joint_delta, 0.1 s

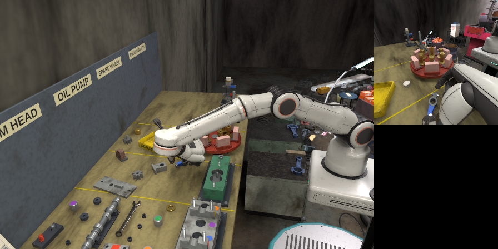R joints -35 58 51 -84 129 133, 694 206 44, 44 -37 -82, -65 -76 0, 55, tips 22 14 176, 21 120 178, 9 62 105, -14 57 94, -30 55 84. Torso joints 464. Camera 247 1145 737, 37 -81 -46, -92 -39 -4

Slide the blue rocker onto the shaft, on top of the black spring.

R503509509519471526503t500498500i500501500m499500500r500500500l500500500
